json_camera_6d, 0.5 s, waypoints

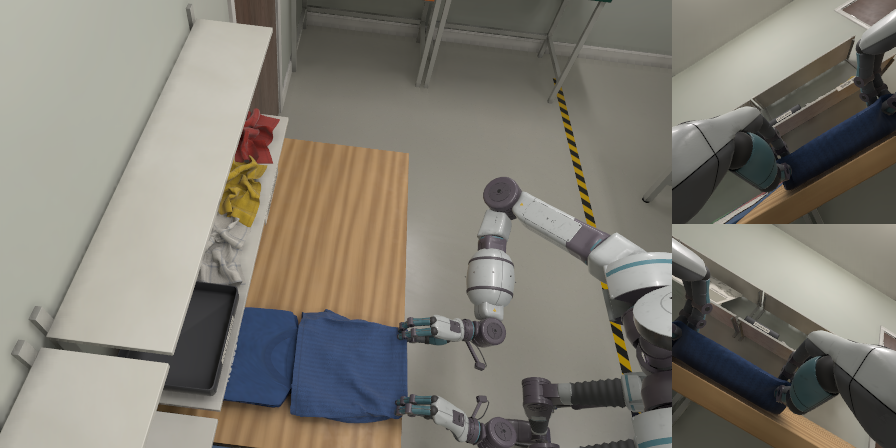R 202 327 1469, -92 22 32, -39 -54 -74, 0, tips 25 51 151, 29 74 155, 6 70 153. L 181 495 1349, -90 9 42, 38 60 70, 1, tips 21 -50 151, 30 -72 154, 5 -72 154. Base. Camera 2194, 7 -58 -81
{"right": {"position": [0.202, 0.327, 1.469], "rotation": [-0.010, 0.810, -0.586, -0.388, -0.543, -0.745], "gripper": 0.000, "thumb": [0.025, 0.051, 0.151], "index": [0.029, 0.074, 0.155], "middle": [0.006, 0.070, 0.153]}, "left": {"position": [0.181, 0.495, 1.349], "rotation": [0.190, -0.792, 0.581, 0.383, 0.604, 0.699], "gripper": 0.001, "thumb": [0.021, -0.050, 0.151], "index": [0.030, -0.072, 0.154], "middle": [0.005, -0.072, 0.154]}, "base": [0.000, 0.000, 0.000]}

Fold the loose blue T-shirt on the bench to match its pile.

{"right": {"position": [0.225, 0.344, 1.487], "rotation": [-0.010, 0.810, -0.586, -0.359, -0.550, -0.754], "gripper": 0.000, "thumb": [0.024, 0.070, 0.144], "index": [0.029, 0.059, 0.149], "middle": [0.006, 0.064, 0.150]}, "left": {"position": [0.204, 0.511, 1.367], "rotation": [0.190, -0.795, 0.577, 0.361, 0.603, 0.712], "gripper": 0.000, "thumb": [0.024, -0.068, 0.144], "index": [0.029, -0.057, 0.148], "middle": [0.006, -0.065, 0.150]}, "base": [0.000, 0.000, 0.000]}
